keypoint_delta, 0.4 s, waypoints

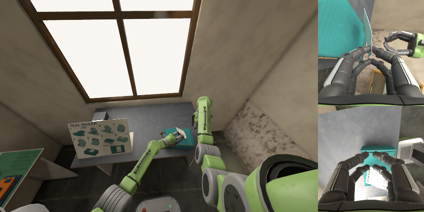R 287 707 485, 0 100 0, -2 0 -100, 8, tips 19 -12 147, 18 12 146, -18 11 147, -18 -11 147. L 162 728 405, 77 38 51, 31 -93 21, 0, tips 18 5 145, 18 -5 145, -18 -4 146, -18 6 146. Base. Camera 891, 0 71 71, 100 0 0

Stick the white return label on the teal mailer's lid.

R456507500499501496499501505t500500500i500500500m500500500r500500500 L501529496498500502498500502t500479487i500531478m500532478r500468478 B500500500
